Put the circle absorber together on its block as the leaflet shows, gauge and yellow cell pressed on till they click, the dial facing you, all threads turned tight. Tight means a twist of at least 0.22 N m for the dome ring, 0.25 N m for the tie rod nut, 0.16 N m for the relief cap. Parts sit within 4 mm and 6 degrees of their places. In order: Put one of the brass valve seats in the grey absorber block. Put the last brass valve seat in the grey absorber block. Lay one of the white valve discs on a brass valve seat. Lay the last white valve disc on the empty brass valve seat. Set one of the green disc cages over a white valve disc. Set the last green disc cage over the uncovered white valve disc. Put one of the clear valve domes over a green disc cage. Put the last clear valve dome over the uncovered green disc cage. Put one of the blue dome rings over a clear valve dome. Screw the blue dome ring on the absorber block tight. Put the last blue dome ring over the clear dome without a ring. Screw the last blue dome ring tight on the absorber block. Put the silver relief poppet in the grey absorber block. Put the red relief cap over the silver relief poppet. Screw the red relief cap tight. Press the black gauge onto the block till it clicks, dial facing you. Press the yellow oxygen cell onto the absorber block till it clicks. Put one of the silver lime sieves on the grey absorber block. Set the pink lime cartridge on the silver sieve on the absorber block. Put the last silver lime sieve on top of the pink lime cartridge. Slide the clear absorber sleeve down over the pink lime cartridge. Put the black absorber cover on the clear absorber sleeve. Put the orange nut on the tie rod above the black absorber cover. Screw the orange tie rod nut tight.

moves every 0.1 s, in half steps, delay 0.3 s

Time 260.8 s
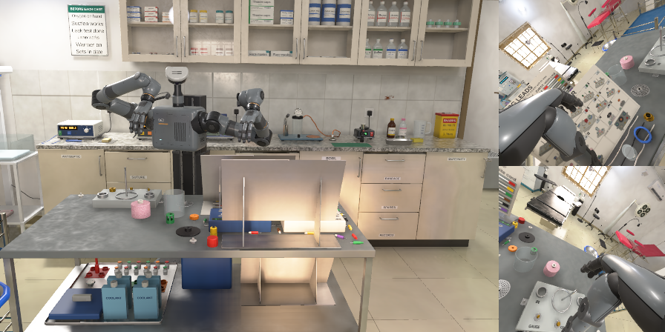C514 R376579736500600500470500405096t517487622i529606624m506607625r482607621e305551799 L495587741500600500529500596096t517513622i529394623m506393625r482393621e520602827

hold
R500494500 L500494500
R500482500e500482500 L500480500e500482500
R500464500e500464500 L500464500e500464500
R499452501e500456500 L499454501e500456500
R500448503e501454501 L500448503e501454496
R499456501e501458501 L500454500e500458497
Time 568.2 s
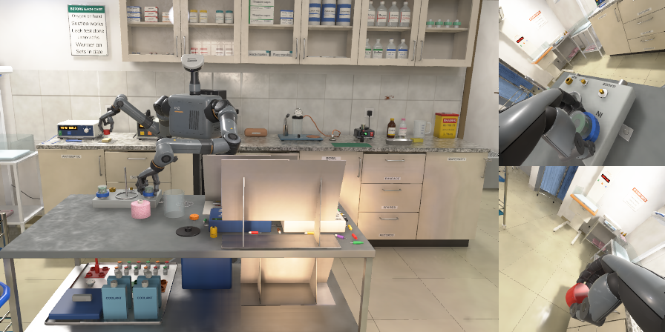C514 R267610921500600500400500502033t517521623i526570625m506569625r486543557e363616925 L385649711501600498584498446049t516485624i527419625m506420624r487459557e471597751

L501500501500602500500
L500500500500586500500
L503498500500546497500
hold
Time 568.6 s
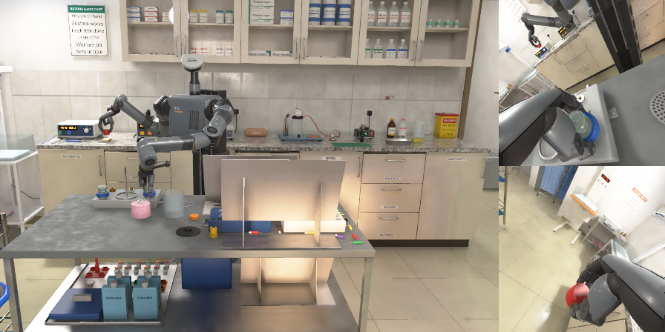C514 R267610921501600500400501502033t517521623i526570625m506569625r486543557e363616925 L385649711501600499531499405049t515485624i527419625m506420624r486457556e452590750

hold
L503500500500496500500t502486498i500507499m500507499
L503500500500494500500t501494500i500503500m500503500
L503498500500492500500t501500500i500499500m500499500
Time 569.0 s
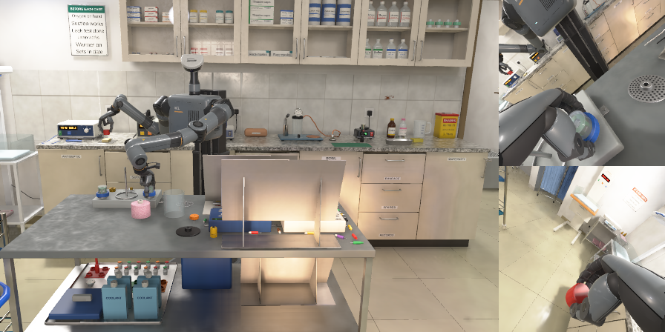C514 R267611921501600500400501502033t517521623i526570625m506569625r486543557e363616925 L385649711501600499501499400049t515485624i527419625m506420624r486457556e435584753

L503500500500492500500t501501500
L501500499500492500500t501501500i500498500m500498500
L501500499500486500500t501502500i500498500m500498500
L501500499499456501500t501505500i500495500m500496500
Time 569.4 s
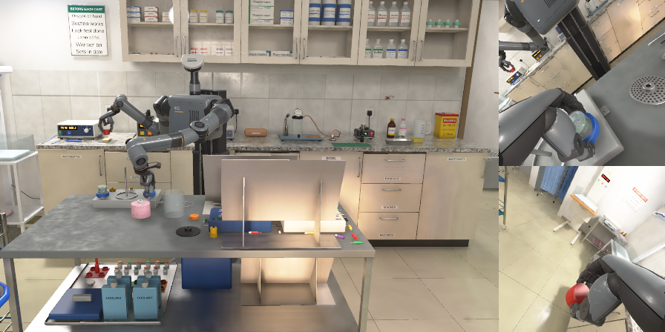C514 R267610921501600500400501502033t517521623i526570625m506569625r486543557e362616925 L385648712501600499505499400053t515487624i527418625m506418625r486457556e437585752

L503500500499424501500t501506500m500496500r500501505
L506500500500408500500t501504500i500498500m500498500e620542489
L503500500501406501500r500501505
L500500503500406503500r500501505
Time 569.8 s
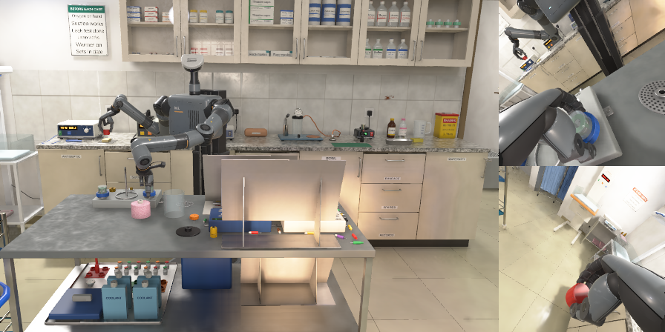C514 R267611921501600500400501502033t517521623i526570625m506569625r486543557e362616925 L385649711502600498537498407061t516492624i527414625m506414625r486457557e450590750

L499500501499404501500r500501505
L500500503500406503500r500501504
L500498503500406503500
L500498503499406501500
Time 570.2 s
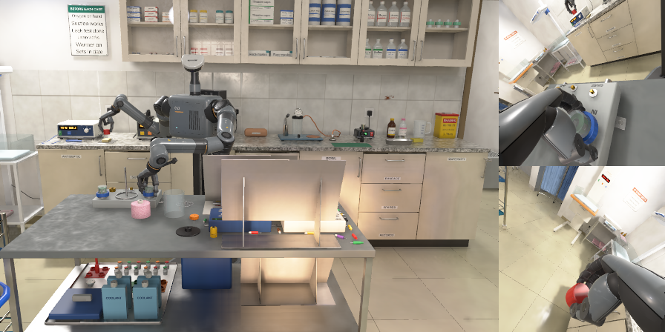C514 R267610921501600500400501502033t517521623i526570625m506569625r486543557e362617925 L386649711503600499589497454063t516493624i527413625m506414625r487459564e473598752

L499500501499406501500
L499500501500406503500
L497500503499406501500t500497500i500503500m500503500
L497500503497406500500t500495500i500505500m500505500
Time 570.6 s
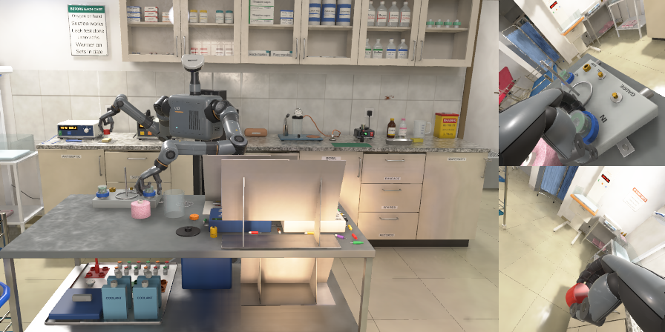C514 R268610921501600500400501502033t517521623i526570625m506569625r486543557e362617925 L386649712503600499597497524063t516493624i527413625m506414625r487460566e486603758

L496498501496406501500m500505500
L497498500497406500500t500496500i500505500m500505500
L499500501497414500500t500496500i500505500m500505500
L499498501497448500500t500496500i500499500m500505500
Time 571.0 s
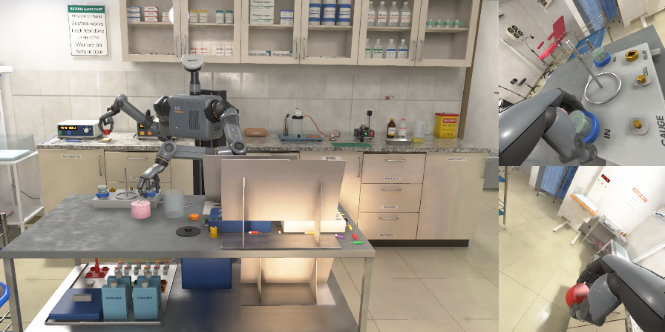C514 R267610921501600500400501502033t517521623i526570625m506569625r486543557e362617925 L385649712502600499558499582055t517489624i527417625m506418625r487460566e482613764

Lt501498500i500501500m500502499
L501500501500502500500t502491500i500504500m500504499r500500498
L500500500500514500500t502485498i499508499m500507498r500500497
L500500500500546500500t501485498m500508498
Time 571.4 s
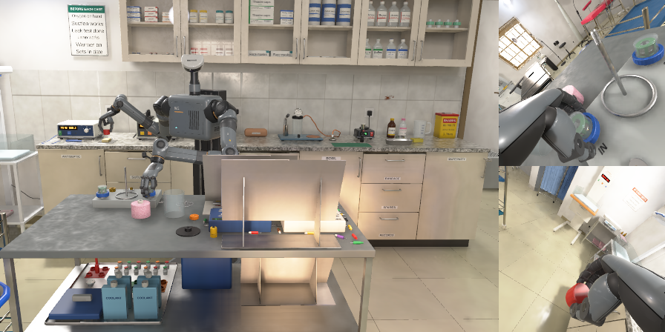C514 R267610921501600500400501502033t517521623i526570625m506569625r486543557e362617925 L385649712501600499521501598052t516488624i527418625m506420625r487460566e474618767

L500500500500578500500t501484498i499509499m500509498r500500497
L500500500500594500500r500500497
L501500501500598500500
L501500501501598501500r500500497
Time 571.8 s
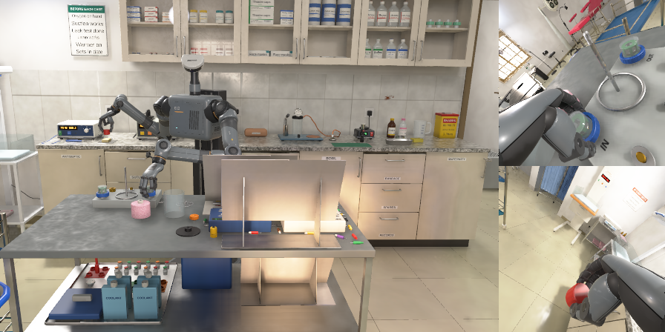C514 R267610921501600500400501502033t517521623i526570625m506569625r486543557e362617925 L385649712502600499552500585049t517486624i527419625m506421625r487460563e481615766

L501500501503596500500
L503500500503596500500
L503500500501596501500t501485498m500510498r500499498
L503500500501596501500
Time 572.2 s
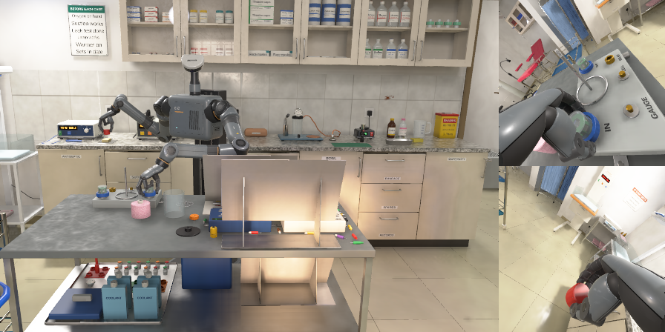C514 R267610921501600500400501502033t517521623i526570625m506569625r486543557e362617925 L385649712502600498593499536049t517486624i527419625m506421625r487459560e487606760

L501500501501598499500
L501500501501598499500r500499499
L503500500501596499500
L503500500501596499500
